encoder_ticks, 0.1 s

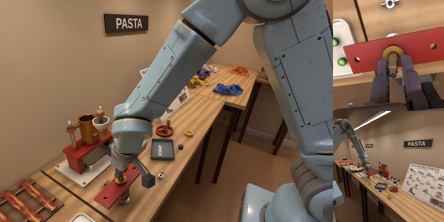R joints -11 29 8 121 -36 21 41, 519 125 130, 27 -1 -96, -1 -100 0, 16. Torso joints 585. Base. Camera 266 385 528, 38 -79 -48, -88 -46 7
1927,2376,2144,3423,1637,2284,2518,16,585,0,0,2048

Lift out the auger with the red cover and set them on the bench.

1922,2377,2142,3421,1637,2286,2521,21,585,0,0,2048
